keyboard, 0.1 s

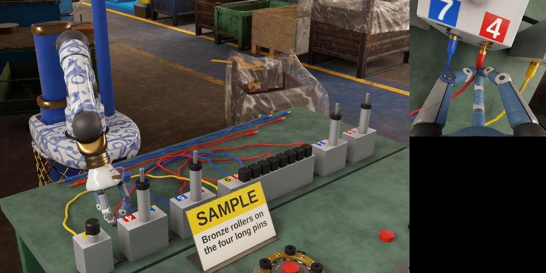R -237 709 1076, 24 94 -23, -89 13 -43, 0, tips 0 -11 147, 6 5 148, -3 5 145. Base. Camera 764, 0 40 91, 100 1 0

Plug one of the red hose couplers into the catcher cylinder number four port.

> z50 thumb 0 4 -4 index -3 -2 -7 middle 3 -2 -7
